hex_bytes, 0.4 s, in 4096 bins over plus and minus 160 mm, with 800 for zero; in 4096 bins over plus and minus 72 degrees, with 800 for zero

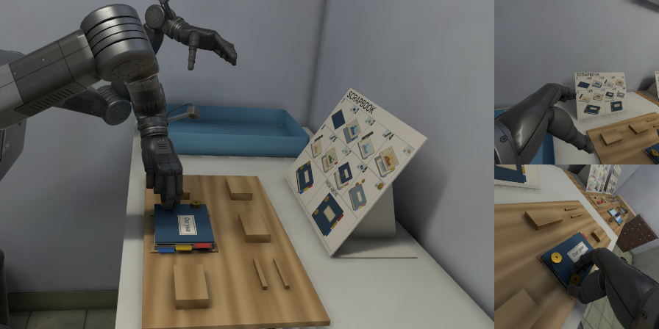R -129 473 977, -1 100 0, 48 1 -88, 21, tips 15 29 124, 23 64 125, 5 65 125, -10 43 56, -22 42 51. L -74 230 1352, 33 65 -68, -94 28 -18, 96, tips 15 12 123, 21 -106 124, 4 -106 125, -13 -107 122, -28 -104 102. Base. Camera 521, 3 36 93, 100 -10 0

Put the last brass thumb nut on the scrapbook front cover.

7FA8007FE7EF7FA2AAAB78027C18017FE8558068008508008047ED8528067EC83D8027FC806800800800000800800800800800800800800800800800800800800800800800800
